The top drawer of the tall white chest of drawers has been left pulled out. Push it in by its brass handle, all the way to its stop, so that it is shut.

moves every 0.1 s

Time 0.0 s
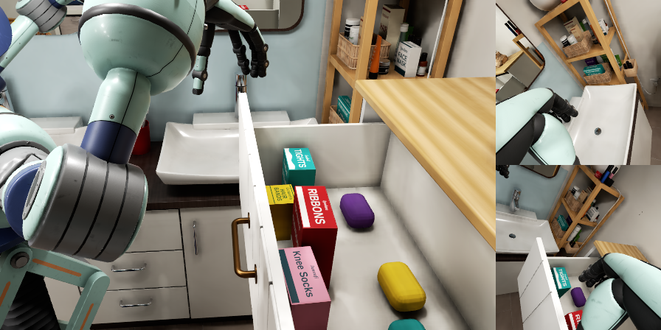C531 R490555408500600500565500576096t515488623i521606624m504606625r487607622e459558325 L456566513500600500435500424096t515512623i521394624m504394625r487393622e366548518

R499500498 L498500499
R498501496500502500500t500503501i500497501m500496500r500496500
R496505494500505499500t500507501i500493501m500493500r500493500
R492510488500510497500t500510501i500490501m500490500r500490500
R489515481500516496500t500511500i500490500m500489500r500490500
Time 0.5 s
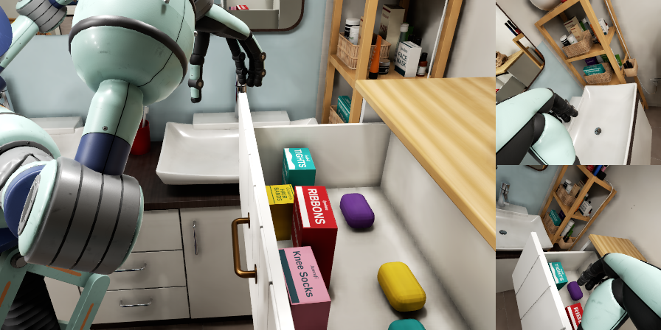C531 R489557406502600499571499570089t515495624i521598626m504600625r488600622e458560323 L456567513500600500435500424096t515512623i521394624m504394625r487393622e366548518

R486519475501518495500t500511500i500490500m500489500r500489500
R484521472503518495500t500511500i500490500m500489500r500489500e493518486
R483520470504517494500t500511500i500489500m500489500r500489500e482516482 L499499498
R482518469504515493500t500511500i500489500m500489500r500489500e472513480
R480516470504513493500t500511500i500489500m500489500r500489500e463510479
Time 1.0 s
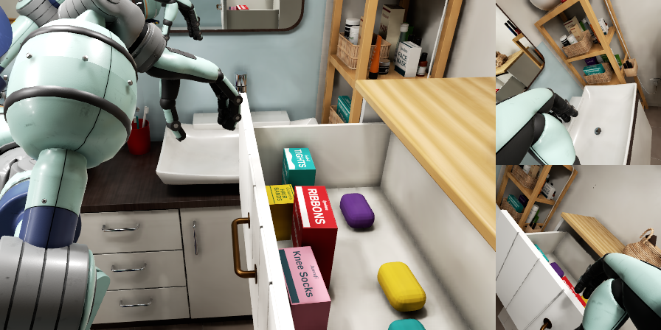C531 R481569391514599504590486542052t515513624i521580626m504580625r488581622e449573311 L456567513500600500435500424096t515512623i521394624m504394625r487393622e366548518

R479513472505512493500t500510500i500489500m500489500r500489500e466512482
R483510476504509494500t500509500i500489500m500489500r500489500e478512489
R489507484503506496500t500509500i500489500m500489500r500489500
R495504491t500510500i500492500m500489500r500489500
R498501496500501499500t500510500i500494500m500495500r500495500
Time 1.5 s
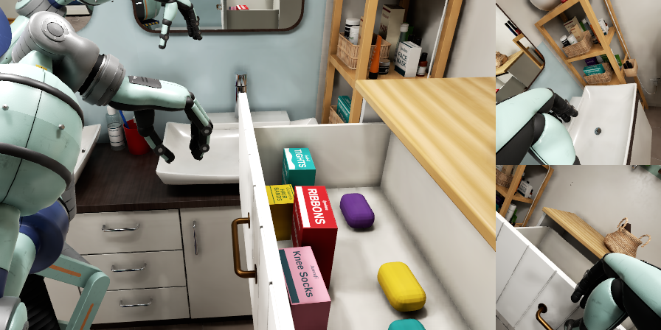C531 R475573383522597508593477530021t515528625i521564626m504563626r488563622e434582304 L456566513500600500435500424096t515512623i521394624m504394625r487393622e366548518

Rt500504500i500496500m500496500r500496500
Rt500504500i500497500
Rt500503499i500497499m500497499
Rt501508498i500494498m500497499
Rt500501500i500500499m500499500
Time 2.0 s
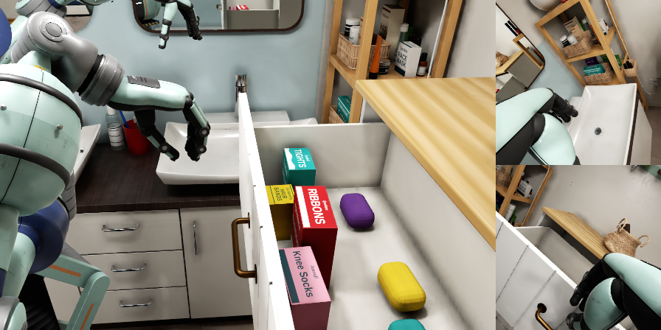C531 R475573383523597507592476530010t515534624i521559625m504560625r488561622e434582304 L456566513500600500435500424096t515512623i521394624m504394625r487393622e366548518

R499499497i500502501m500501501
R498498496t499497501i500503501
Rm500501500
hold
hold
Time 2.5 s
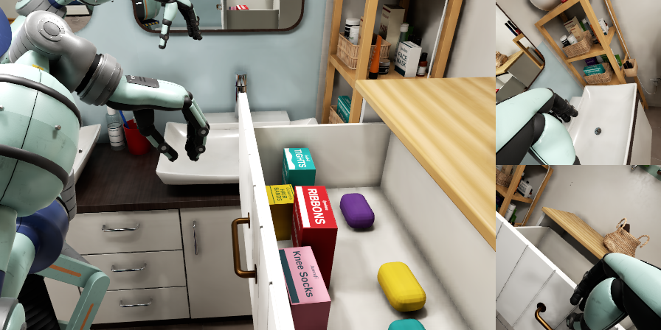C531 R475573382523597507592476530012t515534624i521560625m504561625r488561622e434582303 L456566513500600500435500424096t515512623i521394624m504394625r487393622e366548518

hold
R499502499 L499502499
R499507498e510497505 L499507498e506512500
R499512498e510503505 L498512498e506518500
R499517498e509508505 L498517499e506524500
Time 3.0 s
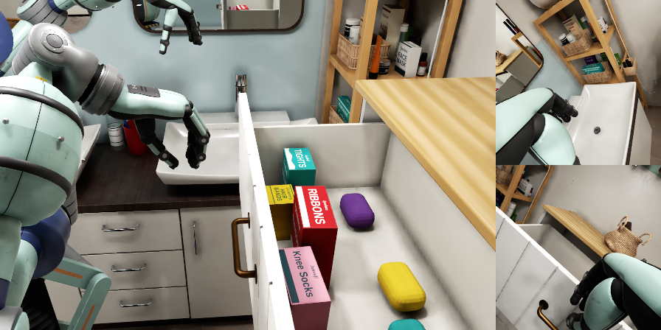C531 R475577382523597507592476530012t515534624i521560625m504561625r488561622e434586303 L456571513500600500435500424096t515512623i521394624m504394625r487393622e366551518

R499521498e509511504 L499521499e506526500
R499525498e508515504 L499525499e506529502
R499524498e509514504 L499524498e506528502
R499520498e509510504 L499520498e506526500
R499518498e509509505 L499518499e506525499
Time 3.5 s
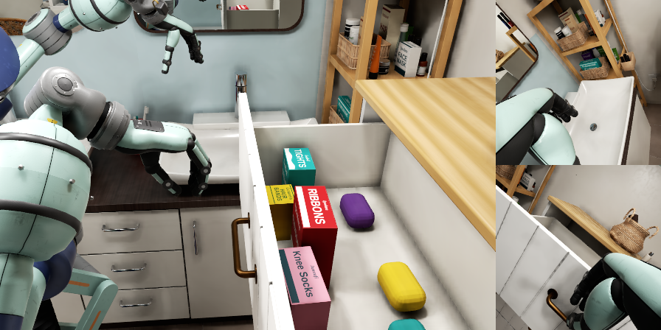C531 R475589382523597507593476530012t515534624i521560625m504561625r488561622e434597303 L456583513500600500435500424096t515512623i521394624m504394625r487393622e366563519

R499519498e509510504 L498519499e506526499
R499520498e509511504 L498520499e506527500
R499521499e509511504 L499520498e506526500
R499520499e509510504 L499520498e506525500
R499518498e509509504 L499518498e506524499
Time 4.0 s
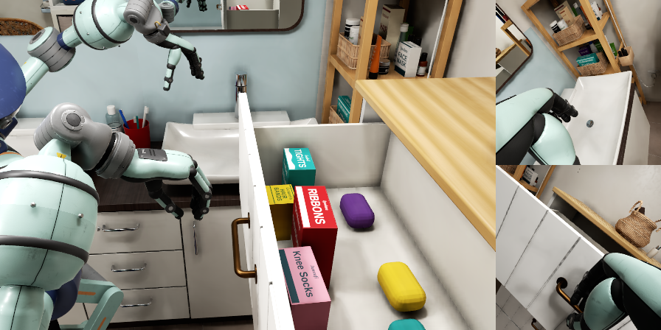C531 R475600382523597507592476530012t515534624i521560625m504561625r488561622e434608303 L456594513500600500435500424096t515512623i521394624m504394625r487393622e366574519

R499518498e509510504 L499518499e506525500
R499519498e509510504 L499519499e506525500
R500518498e509509504 L499518499e505524500
R500518498e509509504 L498518499e505524500
R499518498e509510504 L498518499e505524500
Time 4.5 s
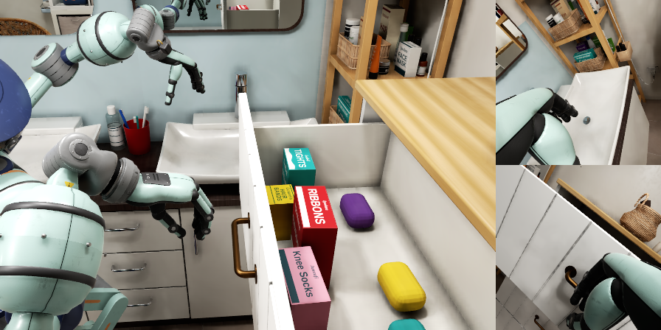C531 R475610382523597507593476530012t515534624i521560625m504561625r488561622e434619303 L456603513500600500435500424096t515512623i521394624m504394625r487393622e366584519

R499519498e508510504 L499519498e506525499
R499520499e508511504 L499520498e506525500
R499520499e508511504 L499519499e505525500
R499519498e509511504 L499519499e505525500
R499518498e509510504 L499518499e506525499
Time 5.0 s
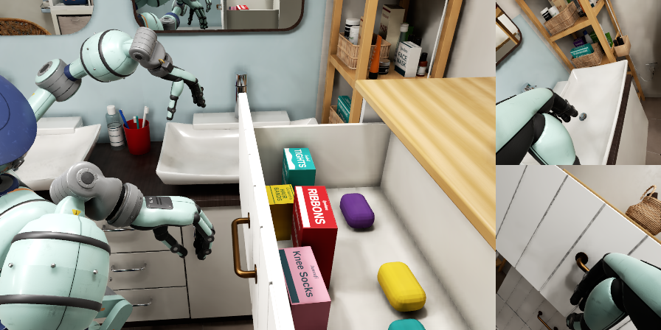C531 R475620382523597507593476530012t515534624i521560625m504561625r488561622e434629303 L456614513500600500435500424096t515512623i521394624m504394625r487393622e366595519

R499515498e509508505 L499515498e506524498
R499510499e508503505 L499510499e506519497
R499504499
hold
R499500498
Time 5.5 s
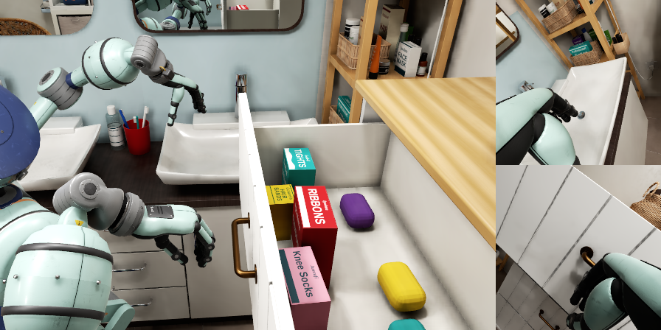C531 R475625382523597507592476530012t515534624i521560625m504561625r488561622e434634304 L456618513500600500435500424096t515512623i521394624m504394625r487393622e366601518

hold
hold
R506500499
R512501500
R517501502
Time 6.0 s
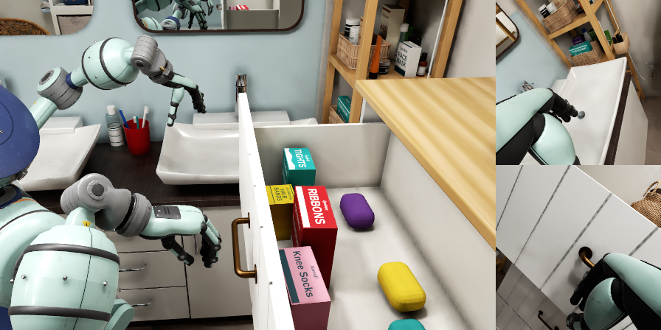C531 R478625383523597507593476530012t515533624i521560625m504561625r488561622e435634304 L456619513500600500435500424096t515512623i521394624m504394625r487393622e366601518

R521501502
R524501502
R527500501
R538502502m499508502
R549503502m499512503r499506501
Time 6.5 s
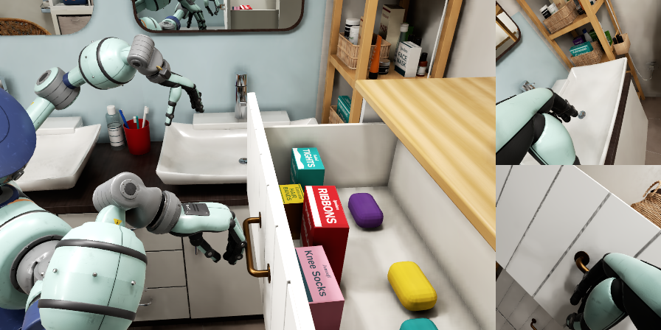C531 R491625384525597507592474530007t515533624i521560625m505551622r488556621e441633306 L455618513501600500435501424096t515512623i521394624m504394625r487393622e366601518

R557502503m499515504r499507501
R559502503m499517504r499508501 L502502499
R560502503m499518504r499509502
R561502503m499518504
R563502504m498517503r499507502
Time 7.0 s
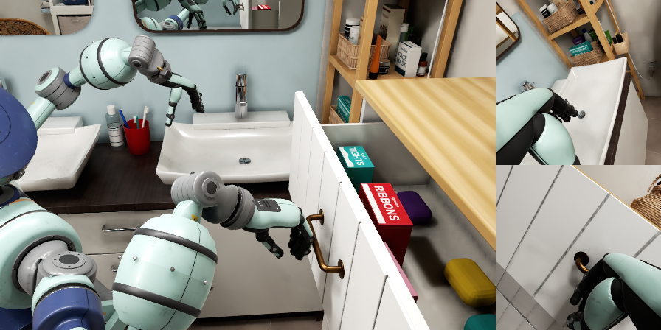C531 R516624386525597507592475529010t515533624i521560625m504557624r488560621e453631312 L455618513500600500435500424096t515512623i521394624m504394625r487393622e366601518

R562504504m498516503
R558504503r500506501
R553504502m499516503r500505501
R544504501e543517533
R535505500m499516503e539519532
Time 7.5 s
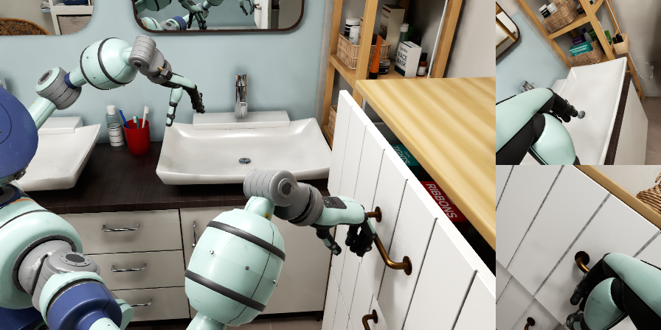C531 R544625388524597507592475529012t515533624i521560625m504560625r487563622e469634322 L455618513500600500435500424096t515512623i521394624m504394625r487393622e366601518

R526505499500500502500e528513525
R517506498m499515503r500502500e520508519
R509506498r500501500e514507513
Re510503510 L502500499
R503506497500499502500r500501500
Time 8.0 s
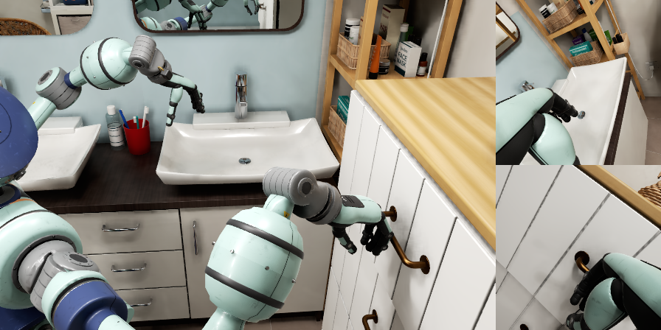C531 R549625389524597506593476529012t515533624i521560625m504561625r487563622e474636327 L455618513500600500435500424096t515512623i521394624m504394625r487393622e366600518

Rr500499500
hold
hold
hold
R504507496r500499500
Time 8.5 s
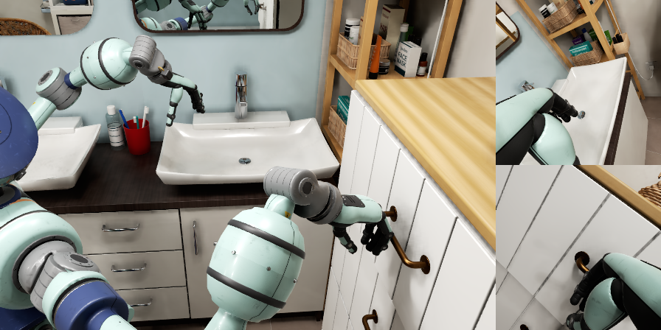C531 R549624389523597506593476529012t515533624i521560625m504560625r487562622e475637328 L456618513500600500435500424096t515512623i521394624m504394625r487393622e366601518

R507506497m500515503
R509507497r500499500
R508508497
R508508497m499517504
R507508497
